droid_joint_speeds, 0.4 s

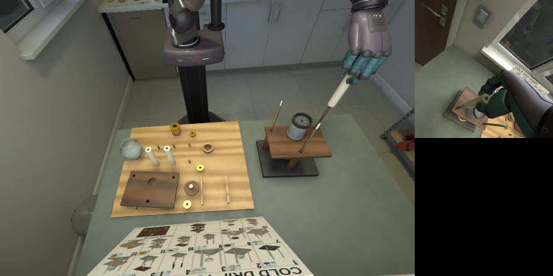R joints -43 44 10 47 -35 66 56, 574 455 354, -3 2 -100, 100 0 -3, 13, tips 15 30 125, 21 58 126, 4 58 125, -10 40 66, -22 39 60. Torso joints 762. Base. Camera 955 91 662, -58 -2 -82, 4 100 -5

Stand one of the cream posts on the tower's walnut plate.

[-0.01, 0.07, -0.07, 0.33, -0.07, -0.36, 0.22, 1.00, 0.000, 0.000, 0.000, 0.000, 0.000, 0.000, 0.000, 0.000, 0.000, 0.000, 0.000, 0.000, 0.000, 0.000, 0.000, 0.000, 0.000, 0.000, 0.000]
